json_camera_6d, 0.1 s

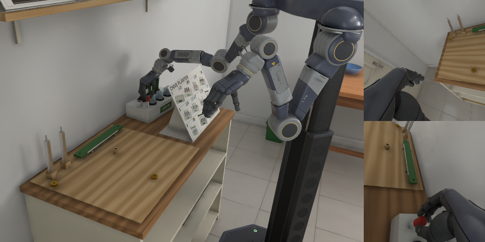R -181 -132 1793, -6 89 45, -86 18 -47, 14, tips 15 31 125, 24 60 126, 6 61 125, -10 42 59, -21 40 53. L 130 -37 1097, -5 89 45, 93 -12 34, 96, tips 15 12 123, 21 -106 124, 4 -106 125, -13 -107 122, -28 -104 102. Base. Camera 835, 5 -89 -45
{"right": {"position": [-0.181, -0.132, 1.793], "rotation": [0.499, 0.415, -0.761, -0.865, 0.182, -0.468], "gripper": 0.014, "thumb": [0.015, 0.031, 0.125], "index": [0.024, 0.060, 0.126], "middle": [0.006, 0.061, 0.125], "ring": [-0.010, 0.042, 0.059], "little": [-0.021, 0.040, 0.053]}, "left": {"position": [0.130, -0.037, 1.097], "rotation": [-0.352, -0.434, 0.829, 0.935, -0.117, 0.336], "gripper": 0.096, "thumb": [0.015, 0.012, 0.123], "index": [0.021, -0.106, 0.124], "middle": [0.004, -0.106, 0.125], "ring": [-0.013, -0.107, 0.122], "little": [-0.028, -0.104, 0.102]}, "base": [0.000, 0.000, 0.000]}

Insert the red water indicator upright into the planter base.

{"right": {"position": [-0.182, -0.115, 1.802], "rotation": [0.499, 0.414, -0.761, -0.865, 0.182, -0.468], "gripper": 0.000, "thumb": [0.016, 0.038, 0.123], "index": [0.023, 0.057, 0.125], "middle": [0.006, 0.058, 0.124], "ring": [-0.011, 0.041, 0.059], "little": [-0.021, 0.040, 0.053]}, "left": {"position": [0.130, -0.037, 1.097], "rotation": [-0.352, -0.433, 0.829, 0.934, -0.116, 0.337], "gripper": 0.096, "thumb": [0.015, 0.012, 0.123], "index": [0.021, -0.106, 0.124], "middle": [0.004, -0.106, 0.125], "ring": [-0.013, -0.107, 0.122], "little": [-0.028, -0.104, 0.102]}, "base": [0.000, 0.000, 0.000]}
